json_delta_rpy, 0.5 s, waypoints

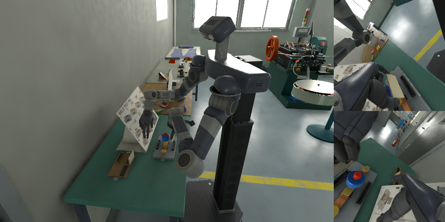R 417 -98 113, 0 0 -100, 35 94 0, 96, tips 15 -12 123, 24 106 124, 6 106 126, -10 40 66, -21 39 60. L 269 -40 123, 22 -8 -97, 35 94 0, 48, tips 15 -5 124, 15 -92 126, 6 -45 63, -10 -42 56, -22 -42 51. Base. Camera 404 918 805, -9 -88 -47, -99 11 -2

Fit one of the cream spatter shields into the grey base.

{"right": {"position": {"x": 0.1, "y": 0.9, "z": -0.1}, "thumb": {"thumb_x": 0.1, "thumb_y": 0.2, "thumb_z": 0.4}, "index": {"index_x": -0.1, "index_y": 0.1, "index_z": 0.5}, "middle": {"middle_x": -0.1, "middle_y": 0.1, "middle_z": -0.1}, "ring": {"ring_x": -0.1, "ring_y": -0.2, "ring_z": -0.4}, "little": {"little_x": -0.7, "little_y": 0.1, "little_z": -0.2}}, "left": {"position": {"x": -2.8, "y": -6.1, "z": -42.6}, "rotation": {"roll": 0.0, "pitch": -0.1, "yaw": 5.2}, "grip": 0.34, "thumb": {"thumb_x": 0.2, "thumb_y": -8.6, "thumb_z": -0.1}, "index": {"index_x": 0.3, "index_y": 9.1, "index_z": 0.7}, "middle": {"middle_x": 0.0, "middle_y": 0.4, "middle_z": 0.0}, "ring": {"ring_x": -0.1, "ring_y": -0.2, "ring_z": -0.3}, "little": {"little_x": 0.4, "little_y": 0.0, "little_z": 0.0}}, "base": {"forward": 0.6, "left": -0.4, "turn_left": 0.0}}
